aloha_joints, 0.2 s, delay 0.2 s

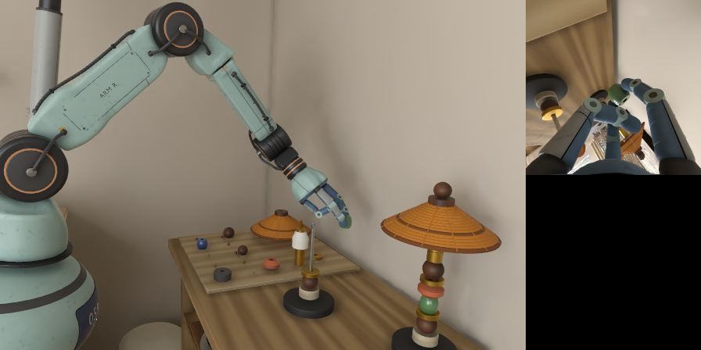R joints -20 33 99 102 -37 -64, 623 86 982, 60 -37 -71, 60 -37 71, 35, tips 0 28 102, 21 10 152, -22 12 152. Torso joints 286. Base. Camera 256 -797 1265, 19 96 -19, 98 -19 3
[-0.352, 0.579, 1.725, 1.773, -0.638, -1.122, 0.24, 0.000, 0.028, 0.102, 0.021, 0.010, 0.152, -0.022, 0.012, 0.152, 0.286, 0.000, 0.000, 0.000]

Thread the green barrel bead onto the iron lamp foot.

[-0.244, 0.282, 2.065, 1.542, -0.454, -1.093, 0.14, 0.000, 0.028, 0.102, 0.015, 0.009, 0.150, -0.015, 0.011, 0.150, 0.286, 0.000, 0.000, 0.000]
